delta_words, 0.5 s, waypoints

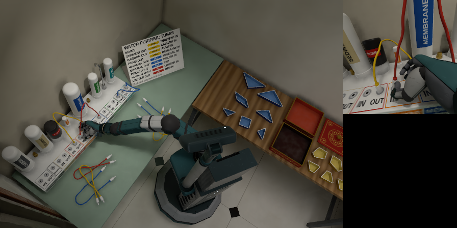R -368 1499 598, -70 59 -41, -56 -8 82, 14, tips 17 27 106, 17 67 108, 6 44 75. Base. Camera 1580, 10 89 45, 99 -11 0

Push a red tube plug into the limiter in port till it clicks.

R left 10 down 10 near 9 ccw 1 open 1t500499500i500499499m500500500 B500500500
